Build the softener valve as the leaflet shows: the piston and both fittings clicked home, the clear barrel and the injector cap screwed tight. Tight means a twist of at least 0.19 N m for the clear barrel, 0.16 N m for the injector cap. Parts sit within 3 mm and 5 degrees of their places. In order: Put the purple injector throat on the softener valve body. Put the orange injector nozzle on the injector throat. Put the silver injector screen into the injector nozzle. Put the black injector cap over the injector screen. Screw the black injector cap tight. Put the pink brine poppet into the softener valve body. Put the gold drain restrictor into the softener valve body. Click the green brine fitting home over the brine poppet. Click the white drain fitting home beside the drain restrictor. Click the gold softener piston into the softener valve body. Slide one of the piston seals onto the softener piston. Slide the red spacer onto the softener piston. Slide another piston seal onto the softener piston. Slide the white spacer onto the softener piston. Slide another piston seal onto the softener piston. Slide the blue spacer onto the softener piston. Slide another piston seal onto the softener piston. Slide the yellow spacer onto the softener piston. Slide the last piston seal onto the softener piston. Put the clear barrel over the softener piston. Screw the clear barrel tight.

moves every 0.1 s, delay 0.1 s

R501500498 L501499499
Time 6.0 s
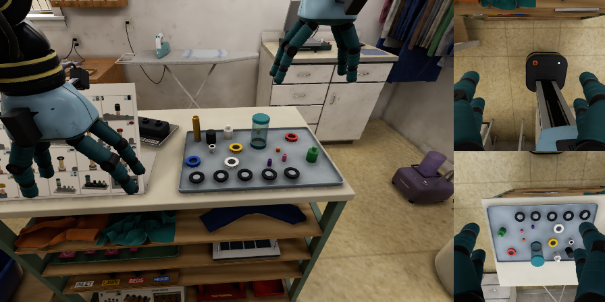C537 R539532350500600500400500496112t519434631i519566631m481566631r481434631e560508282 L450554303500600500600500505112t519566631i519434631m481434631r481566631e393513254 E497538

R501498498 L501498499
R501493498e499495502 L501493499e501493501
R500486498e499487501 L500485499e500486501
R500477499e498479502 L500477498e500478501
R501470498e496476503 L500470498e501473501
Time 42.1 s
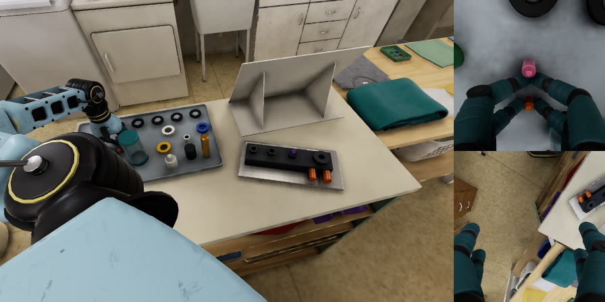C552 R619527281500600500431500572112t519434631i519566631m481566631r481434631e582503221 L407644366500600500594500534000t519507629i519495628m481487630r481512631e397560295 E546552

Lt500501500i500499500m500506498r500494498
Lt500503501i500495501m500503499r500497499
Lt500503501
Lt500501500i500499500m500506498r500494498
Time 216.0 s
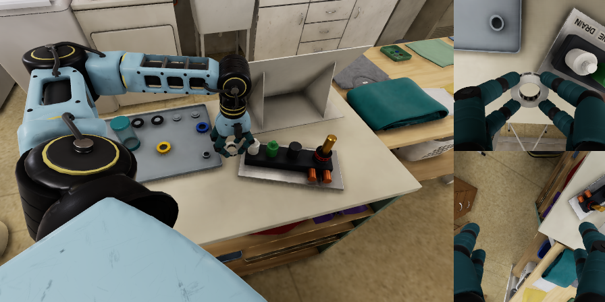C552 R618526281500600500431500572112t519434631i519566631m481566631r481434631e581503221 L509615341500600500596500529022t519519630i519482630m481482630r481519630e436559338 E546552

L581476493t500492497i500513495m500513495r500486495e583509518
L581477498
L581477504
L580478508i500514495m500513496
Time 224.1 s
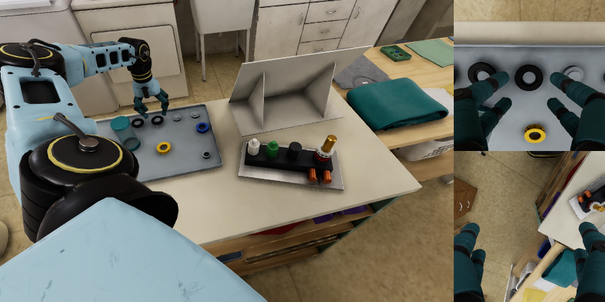C552 R618527281500600500431500572112t519434631i519566631m481566631r481434631e582503221 L434633399500600500597500524046t518531631i519469631m481469631r481531631e418552327 E546552

L501522497
L500529496
L500526497t500495500i500506500m500506500r500494500
L499517498t500489500i500512500m500512500r500488500
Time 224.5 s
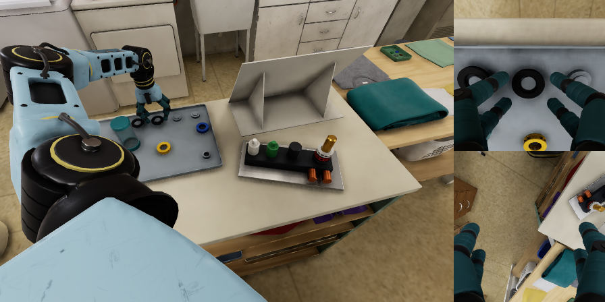C552 R618527281500600500431500572112t519434631i519566631m481566631r481434631e582503221 L434641398500600500597500524045t518531631i519470631m481470631r481530631e421555329 E546552

L500508498t500489500m500512500r500488500
Lt500491500i500506500m500506500r500495500
Lt501500500i500501500m500502499
Lt500496498i500509497m500510496r500491497
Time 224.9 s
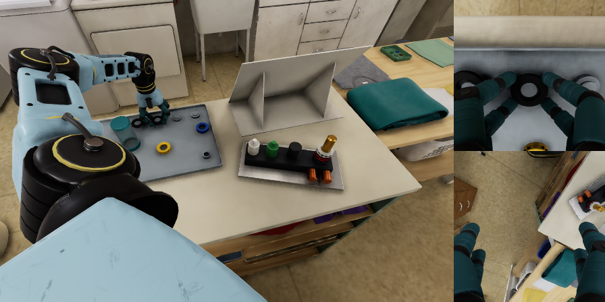C552 R618527281500600500431500572112t519434631i519566631m481566631r481434631e582503221 L434643398500600500597500524029t519522631i519477631m481478632r481523632e421555329 E546552

Lt500491496i500517494m500518493r500482493
Lt500486495i500522491m500522491r500477491
L501497498t500487496i500521492m500521492
L503486495r500479492
L507474490
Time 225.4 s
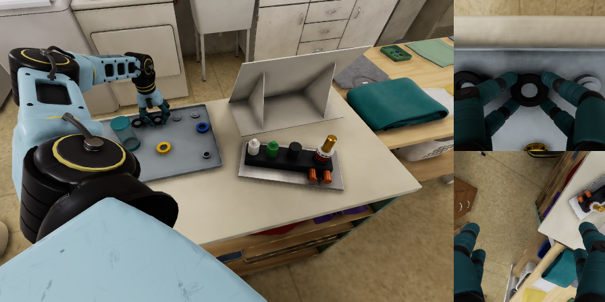C552 R618527281500600500431500572112t519434631i519566631m481566631r481434631e582503221 L434643398500600500597500524026t519521630i519479630m481480630r481521631e421555329 E546552

L521468474
L534469458
L546473445
L553477440e481485480
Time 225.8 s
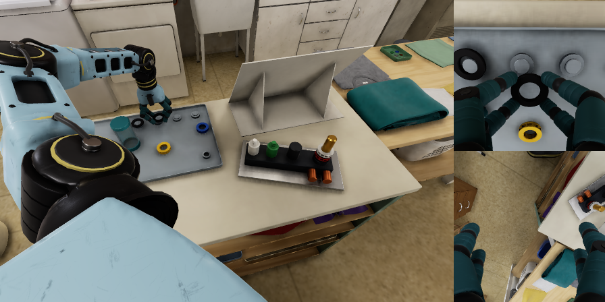C552 R618527281500600500431500572112t519434631i519566631m481566631r481434631e582503221 L441633390500600501597500524026t519521630i519479630m481480630r481521631e413547322 E546552

L558480439e488492486
L561481441
L563482445
L566481448
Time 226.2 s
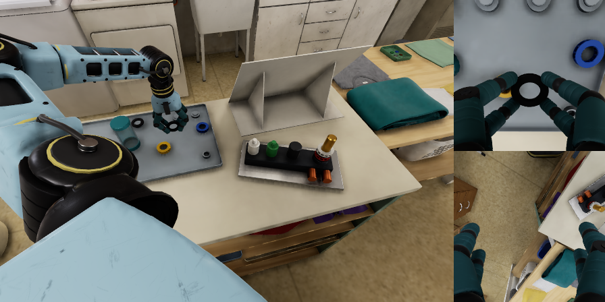C552 R618526281500600500431500572112t519434631i519566631m481566631r481434631e582503222 L460626371499600501597500524026t519521630i519479630m481481630r481521631e410545319 E546552

L569481451
L572480455
L574480460
L576480465
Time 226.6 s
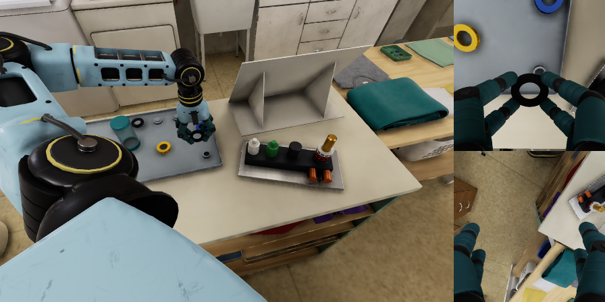C552 R618526281500600500431500572112t519434631i519566631m481566631r481434631e582503222 L483620356500600501597500524026t519521630i519479630m481481630r481521631e416549326 E546552

L577480470
L579480474i501521492m501519493r501479492e563526535
L580480479e571522531
L581480483e580515526
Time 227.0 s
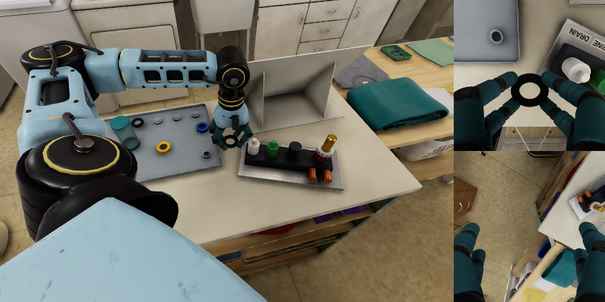C552 R618526281500600500431500572112t519434631i519566631m481566631r481434631e581503221 L508614346500600500597500524026t519521630i519479630m481481630r481521631e436558337 E546552

L582480488
L582481493
L582481497
L582481501
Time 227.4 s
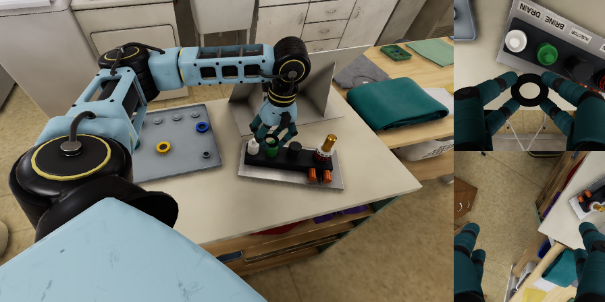C552 R618526281500600500431500572112t519434631i519566631m481566631r481434631e581503221 L535608343499600499597501524026t519521630i519479630m481481630r481521631e463561342 E546552

L580482504
L575483507
L562487507
L546490506i501521492m501519493r501479492
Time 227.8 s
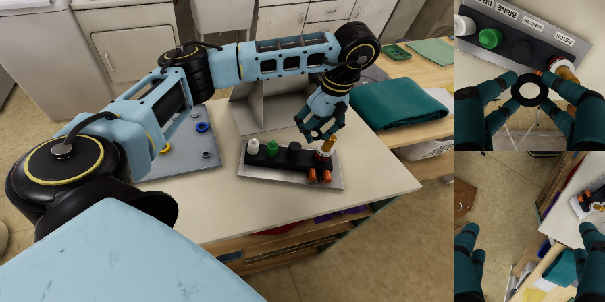C552 R618526281500600500431500572112t519434631i519566631m481566631r481434631e581503221 L561602345499600499597502524026t519521630i519479630m481481630r481521631e489557337 E546552

L526494503i501521492m501519493r501479492
Li501521492m501519493r501479492
Li501521492m501519493r501479492
Li501521492m502519493r501479492
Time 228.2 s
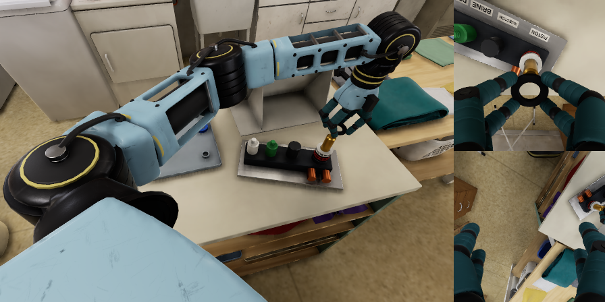C552 R618526281500600500431500572112t519434631i519566631m481566631r481434631e581503221 L570600346499600500597501524026t519521630i519479630m481481630r481521631e495555334 E546552

Li502521492m502519493r502479492
Li502521492m502519493r502479492
Li502521492m502519493r502479492
Li502521492m502519493r502479492
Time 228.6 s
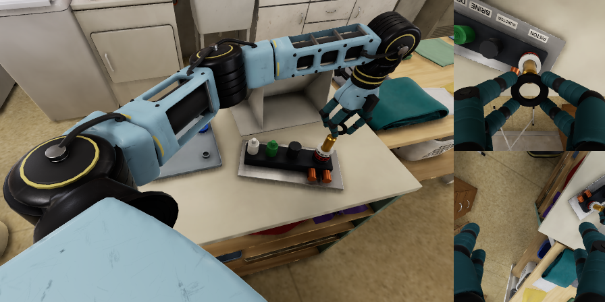C552 R618526281500600500431500572112t519434631i519566631m481566631r481434631e581503221 L571600346500600500597500524026t519521630i519479630m481481630r481521631e495555334 E546552

L498500500i502521492m502519493r502479492
Li502521492m502519493r502479492
Li502521492m502519493r502479492
Lt499489496i502521492m502519493r502479492
Li502521492m502519494r502479492
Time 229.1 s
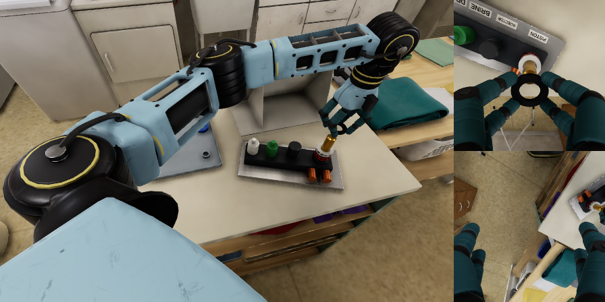C552 R618526281500600500431500572112t519434631i519566631m481566631r481434631e581503221 L570600346500600500597500524026t519521630i519479630m481481630r481521631e495556334 E546552

Li502521492m502519494r502479492
Li502521492m502519493r502479492
L499505499t499489497i502521492m502519493r502479492
L499515500499500500500i502521492m502519493r502479492
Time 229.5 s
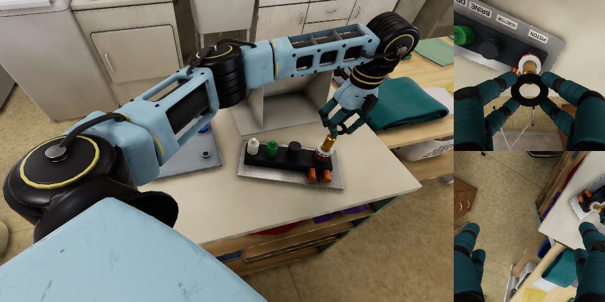C552 R618526281500600500431500572112t519434631i519566631m481566631r481434631e581503221 L570600346500600500597500524026t519521630i519479630m481480631r481521631e495556334 E546552

L499522500i502521492m502519493r502479492
L499522499i502521492m502519493r502479492
L499518499i502521492m502519493r502479492
L499514498i502521492m502519493r502479492
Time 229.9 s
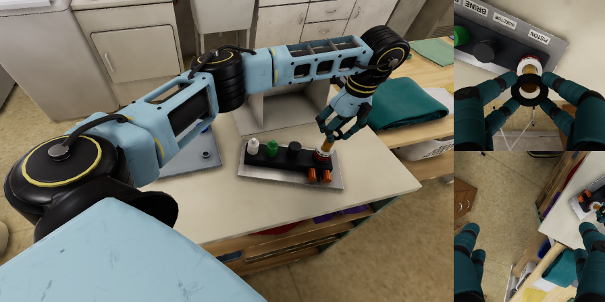C552 R618526281500600500431500572112t519434631i519566631m481566631r481434631e581503221 L570607347500600499597501524026t519521630i519479630m481480631r481521631e495559333 E546552

L499516499i502521492m502519493r502479492
L499523499i502521492m502519493r502479492
L499529499i502521492m502519493r502479492
L499530499i502521492m502519493r502479492
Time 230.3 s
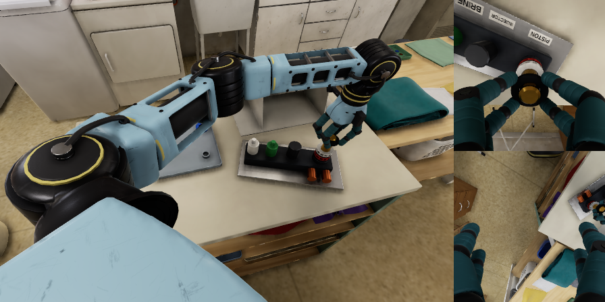C552 R618526281500600500431500572112t519434631i519566631m481566631r481434631e581503221 L570615347500600499597500524026t519521630i519479630m481480631r481521631e495562333 E546552

L499523499i502521492m502519493r502479492
L499514499i502521492m502519493r502479492
Li502521492m502519493r502479492
Li502521492m502519493r502479492
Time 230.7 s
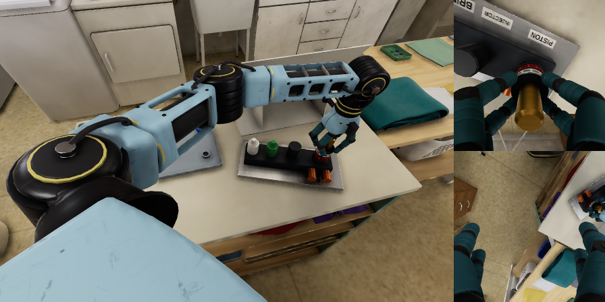C552 R618526281500600500431500572112t519434631i519566631m481566631r481434631e581503221 L570621347500600499597500524026t519521630i519479630m481480631r481521631e495564332 E546552

Li502521492m503519493r502479492
Li502521492m503519493r503479492
Lt499491498i502516495m502515495r502484495
Lt500497499i501506498m501505498r501494498
Lt500501500i500499500m500499500r500501500
Lt500503500i500497500m500497500r500503500
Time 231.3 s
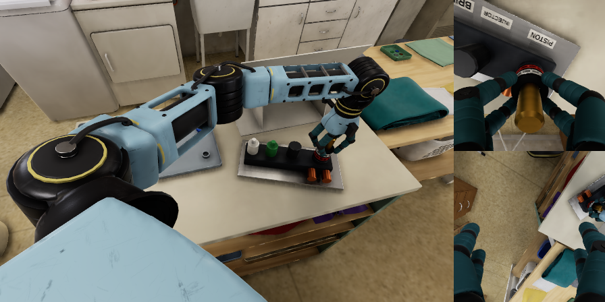C552 R618526281500600500431500572112t519434631i519566631m481566631r481434631e581503221 L570621347500600499597500524027t519522630i519478631m481479631r481522631e495564333 E546552

Lt500505500i500495500m500495500r500505500
Lt500508500i500493500m500490500r500507500
Lt500506500m500492500
Lt500503501m500495500
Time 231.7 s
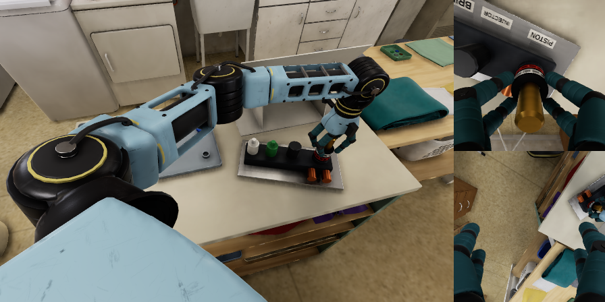C552 R618526281500600500431500572112t519434631i519566631m481566631r481434631e581503221 L570621347500600499597500524039t519528630i519472631m481473631r481528631e495564333 E546552

L499497499
L499487499
L498473498
L494454497500499500500
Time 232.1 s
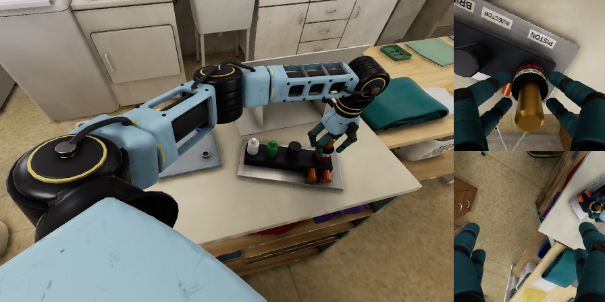C552 R618526281500600500431500572112t519434631i519566631m481566631r481434631e581503221 L570619347500600499597500524043t519530631i519470631m481470631r481530631e495563333 E546552

L486444496500496500500t500501500i500499500m500499500r500501500
L467452491500489500500
L446471486500482500500
L430492484500476501500
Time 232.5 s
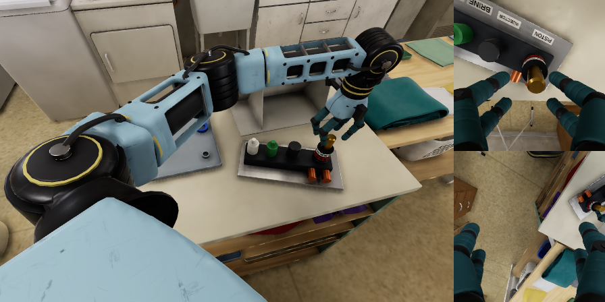C552 R618526281500600500431500572112t519434631i519566631m481566631r481434631e580503221 L564603345501600500595499530045t519530631i519469631m481469631r481531631e485558338 E546552

L423507485499473501500
L421515489498471501500
L421519494498470501500
L422520501498469502500
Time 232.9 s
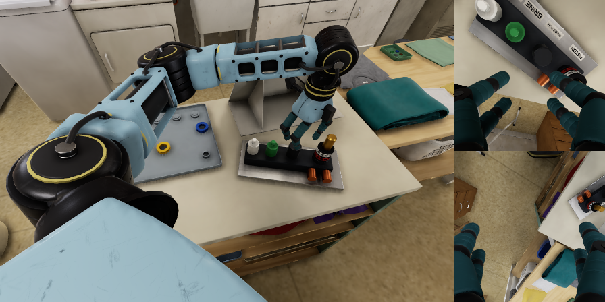C552 R618526281500600500431500572112t519434631i519566631m481566631r481434631e581503221 L541605341502600500582498558045t519531631i519469631m481469631r481531631e461561342 E546552

L423521507499468502500
L426521516499468502500
L429521524499468502500
L433521534499468501500
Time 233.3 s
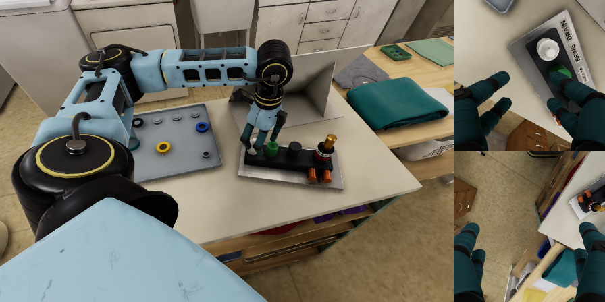C552 R618526281500600500431500572112t519434631i519566631m481566631r481434631e581503221 L516612344501600500556499583045t519531631i519469631m481469631r481531631e436559338 E546552

L438520541500468501500
L443519549500468501500
L447519554500469501500
L452518559500470501500
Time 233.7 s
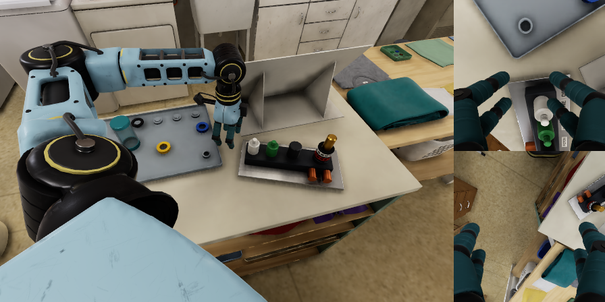C552 R618526281500600500431500572112t519434631i519566631m481566631r481434631e582503221 L496619359501600499522500597045t519531631i519469631m481469631r481531631e424554331 E546552

L457518563501472501500
L462519563501474501500
L467521559501476501500
L475523545501482501500
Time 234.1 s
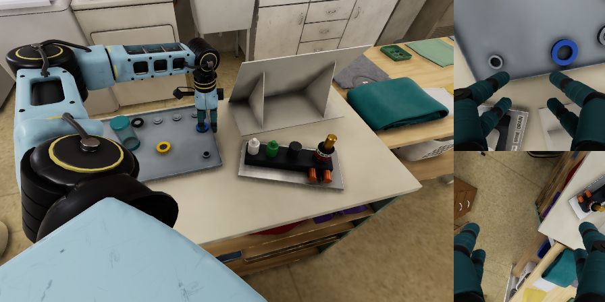C552 R618526281500600500431500572112t519434631i519566631m481566631r481434631e581503221 L482625379501600499491501600045t519531631i519469631m481469631r481531631e425555332 E546552

L484522529502488501500
L493516514
hold
hold
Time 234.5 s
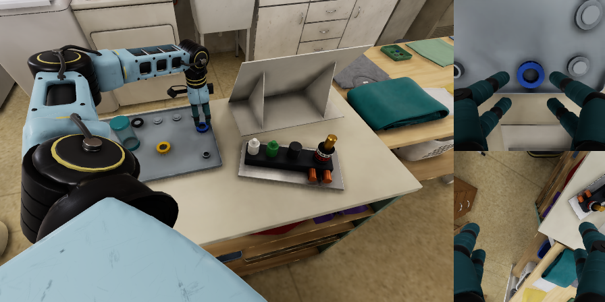C552 R618526281500600500431500572112t519434631i519566631m481566631r481434631e581503221 L476632389500600499477501597045t519531631i519469631m481469631r481531631e428558333 E546552

hold
L500499498
hold
L500505498
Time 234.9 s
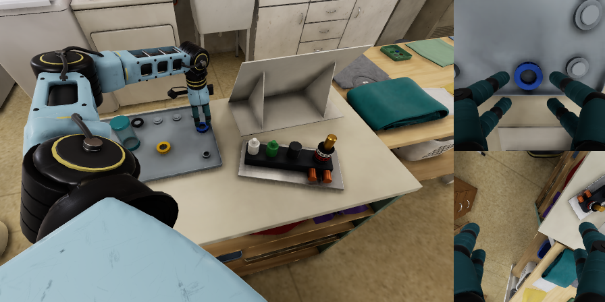C552 R618526281500600500431500572112t519434631i519566631m481566631r481434631e581503221 L476632390500600500477500597045t519531631i519469631m481469631r481531631e428558333 E546552

L501517498
L501526497500500499500
L500528497
L500522498t500488500i500511500m500512500r500488500
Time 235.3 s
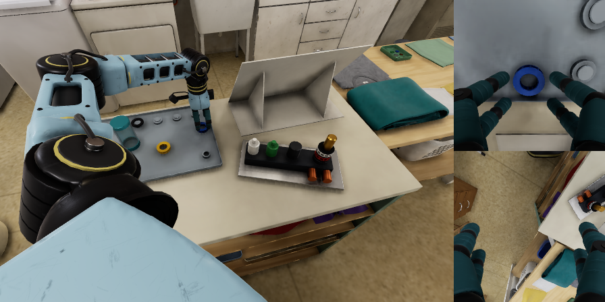C552 R618526281500600500431500572112t519434631i519566631m481566631r481434631e581503221 L477639390500600500477500597045t519531631i519469631m481469631r481531631e429560334 E546552

hold
L500505498t500489500i500511500m500512500r500488500
Li500504500m500506500r500495500
Lt500497499m500504499r500498499
